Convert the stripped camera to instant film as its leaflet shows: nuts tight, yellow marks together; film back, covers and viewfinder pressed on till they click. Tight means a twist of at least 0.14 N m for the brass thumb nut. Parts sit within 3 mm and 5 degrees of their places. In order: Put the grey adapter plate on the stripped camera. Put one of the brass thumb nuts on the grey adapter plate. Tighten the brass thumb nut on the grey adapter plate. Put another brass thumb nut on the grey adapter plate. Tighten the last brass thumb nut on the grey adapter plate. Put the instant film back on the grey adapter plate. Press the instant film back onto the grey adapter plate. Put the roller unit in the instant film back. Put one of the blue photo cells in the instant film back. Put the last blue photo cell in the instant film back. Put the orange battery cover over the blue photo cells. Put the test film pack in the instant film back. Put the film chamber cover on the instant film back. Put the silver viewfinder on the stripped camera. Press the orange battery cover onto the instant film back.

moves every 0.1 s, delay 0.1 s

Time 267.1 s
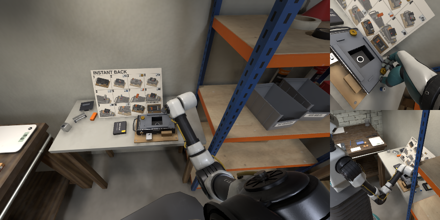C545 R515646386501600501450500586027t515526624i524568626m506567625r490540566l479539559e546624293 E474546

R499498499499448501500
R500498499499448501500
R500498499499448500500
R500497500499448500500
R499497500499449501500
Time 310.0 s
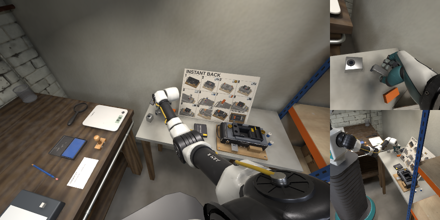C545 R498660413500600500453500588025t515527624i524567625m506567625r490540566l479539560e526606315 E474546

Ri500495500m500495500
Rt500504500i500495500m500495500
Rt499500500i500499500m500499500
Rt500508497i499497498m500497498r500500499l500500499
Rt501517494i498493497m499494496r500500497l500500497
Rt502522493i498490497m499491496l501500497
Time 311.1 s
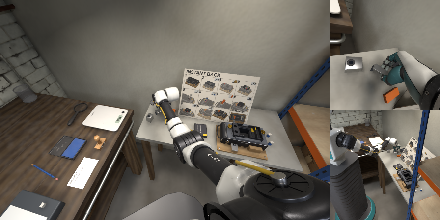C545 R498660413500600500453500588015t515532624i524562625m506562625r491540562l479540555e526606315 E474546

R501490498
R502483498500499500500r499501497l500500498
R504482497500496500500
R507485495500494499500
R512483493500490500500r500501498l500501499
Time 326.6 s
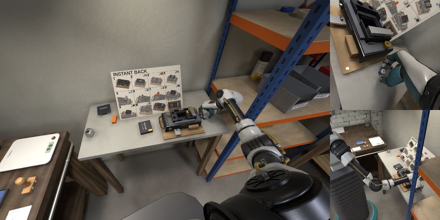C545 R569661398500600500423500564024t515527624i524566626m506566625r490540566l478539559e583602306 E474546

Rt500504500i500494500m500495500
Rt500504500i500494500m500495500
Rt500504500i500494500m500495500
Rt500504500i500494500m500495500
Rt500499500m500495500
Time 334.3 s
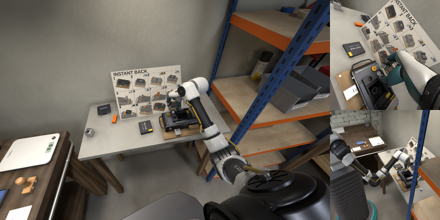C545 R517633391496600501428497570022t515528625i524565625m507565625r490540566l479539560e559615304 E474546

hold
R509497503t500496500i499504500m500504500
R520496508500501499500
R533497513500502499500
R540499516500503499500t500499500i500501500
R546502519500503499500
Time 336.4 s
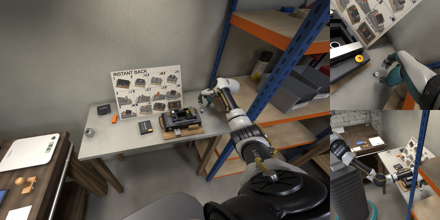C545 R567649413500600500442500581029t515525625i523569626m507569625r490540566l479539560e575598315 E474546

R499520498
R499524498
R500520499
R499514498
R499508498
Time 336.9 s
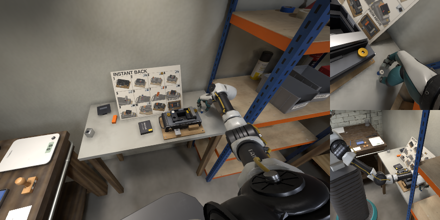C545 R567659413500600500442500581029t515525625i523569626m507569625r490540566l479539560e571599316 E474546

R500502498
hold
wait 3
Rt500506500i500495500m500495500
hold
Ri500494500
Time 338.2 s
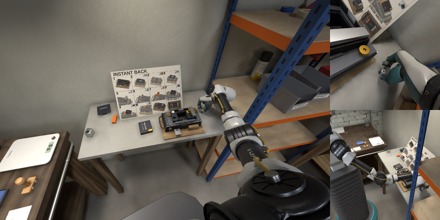C545 R567661413500600500442500581012t515533625i524559626m507560625r490540566l479539560e570599316 E474546

Rt500502499i500497499m499500500
Rt500507498i499496499m499499499l500500499
Rt501512497i499495499m500499498r500500497l501500497
Rt501510497m500497498
Ri499495498m500496498r500500497
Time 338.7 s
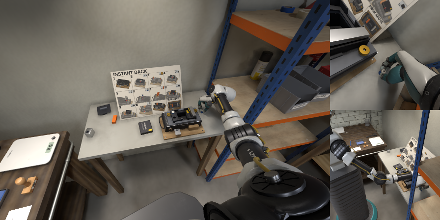C545 R567661413500600500442500581008t515535624i524557626m506559625r490540565l479539559e570599316 E474546

Ri499494498r500500497l501500497
hold
Rt501509498r500500497
Rr500500497l500500498
R499491498l500500498
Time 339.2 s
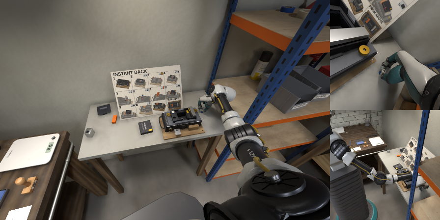C545 R567661413500600500442500581008t515535624i524556626m506559625r491540561l480539555e570599316 E474546

R499479498t502510497r500501497l500501498
R496466496i498494498m500495498
R491456492r499501498l500501499
R484454488r499501499l500501499
R478458484500499501500t501511496i499493497
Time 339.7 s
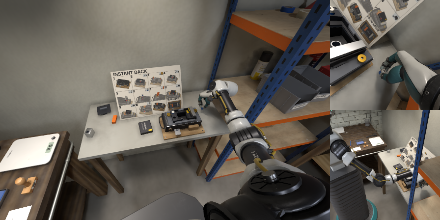C545 R566649411500600500442500581008t515535624i524557626m506559625r490541557l479540552e575600313 E474546

R476468483500498501500r500501499l500501499
R478477485r500501499
R481484487499499501500l500501499
R481487488499499501500
R476487485500498502500
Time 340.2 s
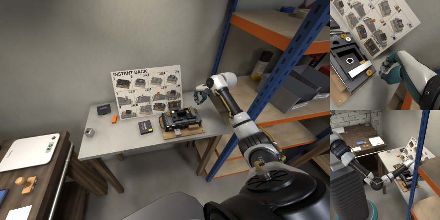C545 R555634405499600500440499580007t515535624i524556625m506558625r490542556l478541551e581601308 E474546

R468486479500497502500
R460488473500496502500
R455491470500495501500
R453497469499494502500
R453501470499493502500
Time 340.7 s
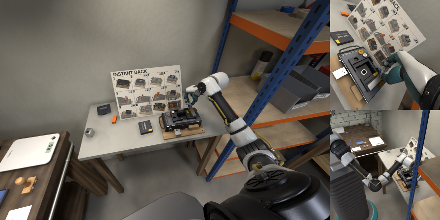C545 R538629394497600500436498577007t515535624i524556625m506558625r490542556l478542551e579607304 E474546

R460507474499493501500t503511497r500501500
R468512480499494501500
R480515487
R491513494
R498509497
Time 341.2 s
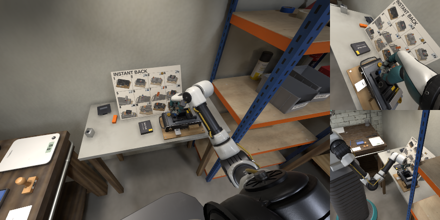C545 R520634382494600499429497570007t516535624i525556625m506558625r490543556l478542551e567617299 E474546

R500505499
hold
R499499499
hold
hold
hold
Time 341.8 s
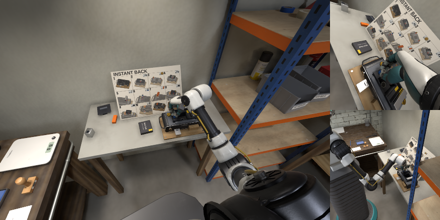C545 R519637382494600498429497570007t516535624i525556625m506558625r490543556l478542551e566618297 E474546

R499499500501499498500
R498500500502499497500
R498500500501500497500
R499501499
R499502499
R499503499
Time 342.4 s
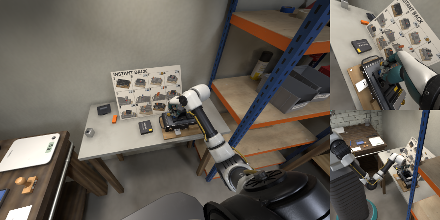C545 R519638382498600500428499570007t516535624i525556625m506558625r490543556l478542551e563619297 E474546

R500502499
R500501499
R499500499
hold
hold
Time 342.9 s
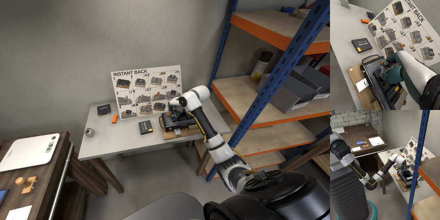C545 R519640382498600500428499570007t516535624i525556625m506558625r490543556l478542551e563619297 E474546

hold
R499500499
R499502499
R500504499
R500504499
R499503499
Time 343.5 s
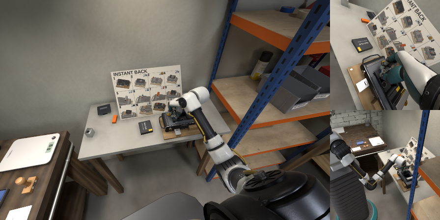C545 R519641382498600500428499570007t516535624i525556625m506558625r490543556l478542551e563619296 E474546

hold
hold
Rt501509497i498495498m500496498
Rt500503499i499498499m500499499
Rt500499500i500501500m500501500
Rt500497500i501503500m500503500
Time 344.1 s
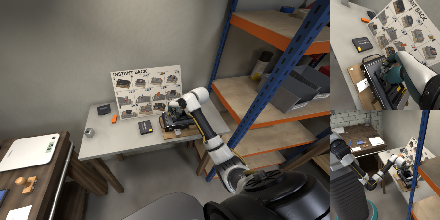C545 R519642382498600500428499570008t515535624i524557625m507558625r490543556l478542551e563620296 E474546

Rt500495500i500505500m500505500
R500499499t500493500i500508500m500506500r500498504l500499503
Rt500493500i499506500r500499503
Rt500493501i499503500m500501501r500498507l501498506
Rr500500504l500499503
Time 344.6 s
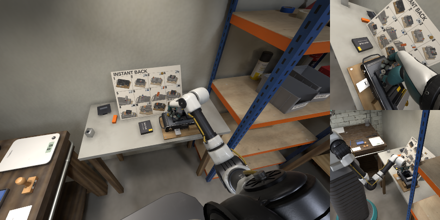C545 R519642382498600499428499570020t515530624i524565625m506565625r490542559l478541553e563620296 E474546

Rr500500504
R500497498r500500502l500500502
R500491498r500500502
R500484498t499496501r500500502
R499480499t499498501r500500502l500500502
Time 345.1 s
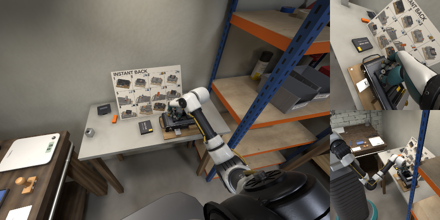C545 R519641382498600499428499570023t515527624i524565625m506565626r490541564l478540557e563619296 E474546

R499481499t500502500r500499501
R499486499t500504500r500499501
R499491499t500503499l501500501
hold
hold
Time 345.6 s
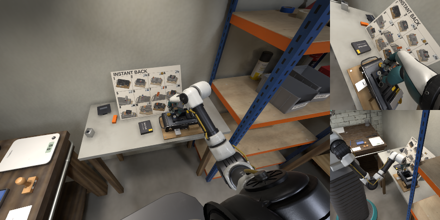C545 R519634382498600500428499570022t515528625i524565625m506565626r490540566l478540559e564618299 E474546

hold
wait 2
B501501504
B502505515
B504510531
B507515546
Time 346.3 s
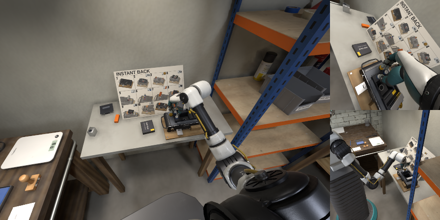C545 R518634382498600500428499570022t515528624i524565625m506565626r490540566l479539560e564617298 E474546

B509519558
B509522568
B509523572
B510523571
B509521565
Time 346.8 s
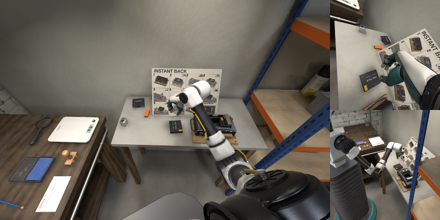C545 R519634382498600499428499570022t515528624i524565625m506565626r490540566l479539560e567618297 E474546

B507518555
B506514541
B504508526
hold
hold
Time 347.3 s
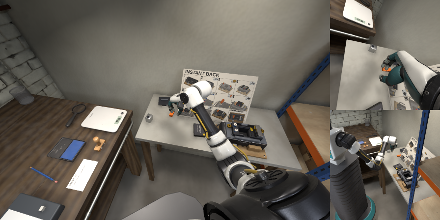C545 R520633382498600500428499570022t515528624i524565625m506565626r490540566l479539560e566617299 E474546

hold
hold
hold
R496503506501497499500t500498500i500503500m500503500
R496509514501493498500t500496500i500504500m500505500
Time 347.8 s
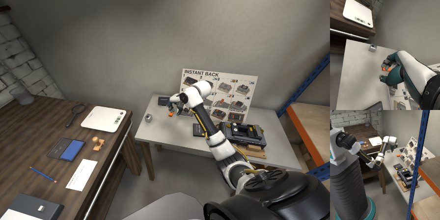C545 R519634382498600500428499569022t515528624i524565625m506565626r490540566l479539560e564618299 E474546

R496516523502489497500
R495520529503486497500
R493524533503484496500
R492524534504483496500
R493521530504484497500
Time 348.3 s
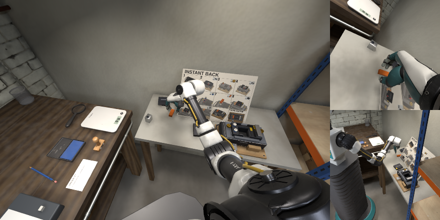C545 R517645397503600503414501551030t515525624i524569625m507569626r490540566l479539560e554614308 E474546

R495516524504488498500
R497510516503492498500
R498505509502495499500
R499502504
R499500501501499500500
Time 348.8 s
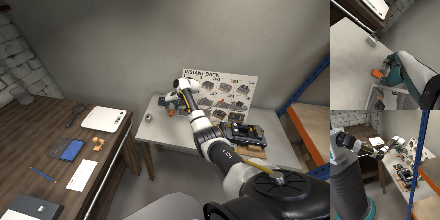C545 R515652407505600508406502535030t515525624i524569625m507569626r490540566l479539560e544605318 E474546

hold
R499498499
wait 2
R501509498
R502519498
R501524498
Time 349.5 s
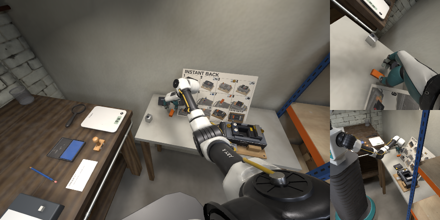C545 R515654408505599509406502535030t515525624i524569625m507569626r490540566l479539560e543604319 E474546

R500520499
R500514499501499499500
R500508499
hold
hold
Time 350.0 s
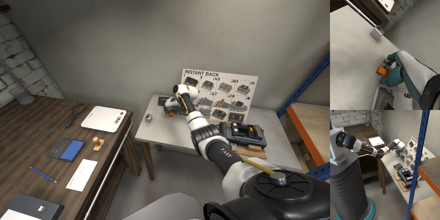C545 R516664408506599509406502534030t515525624i524569625m507569626r490540566l479539560e542603319 E474546

hold
Rt500505500i500495500m500494500
hold
Ri500495500m500494500
Rt500504500i500495500m500494499
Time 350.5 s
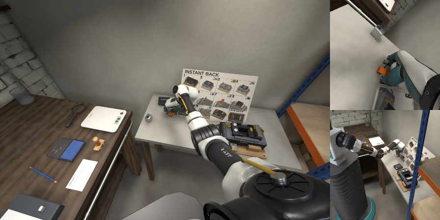C545 R516664408506599509406502534022t515528624i524565625m507565626r490540566l479539560e542603319 E474546

Rt500499500i500495500m500499499
Rt501505499i500498499m500497499
Rt502516495i499494498m499493497r500500497l500500498
Rt503527490i498490496m499488495
Rt503528489i498487495m499487494r500500497l501500497
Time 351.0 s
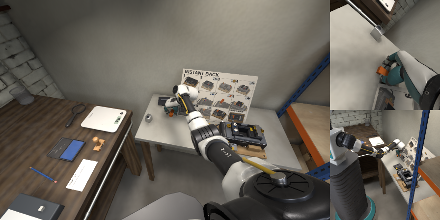C545 R516664408506599509406502534018t515529624i524563625m506562625r490540565l479540559e542603319 E474546

Ri498486495m499486494r500500497
Rr500500497l501500498
Rr500500497l500500498
Rr500500497l500500498
R500493498
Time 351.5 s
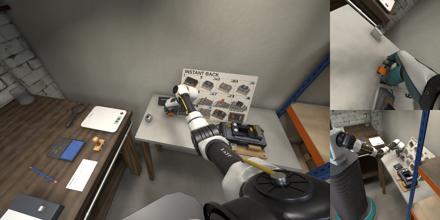C545 R516664408506599509406502534017t515531624i524563625m506562625r490540561l479540555e542603319 E474546

R500482498t502526490r500501497l500501498
R502470497
R505460495500498500500
R510457491500496500500r499501498l500501498
R514460487500495500500
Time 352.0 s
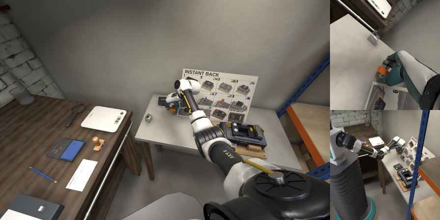C545 R517651406506599510405502532017t515531624i524563625m506562625r491541558l479541553e545605318 E474546

R517468486499495500500
R515478487499495500500r500502499
R513485489499495500500
R512489489499495500500
R515487488500494500500
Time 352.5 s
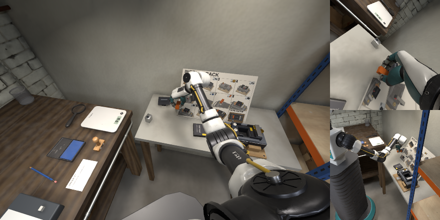C545 R525639401505599510403503523017t515531624i524563625m506562625r490543556l478541551e555605316 E474546

R521486483500493500500
R529486478500490500500
R536488473500488500500
R538490471499487501500
R534493473499488501500
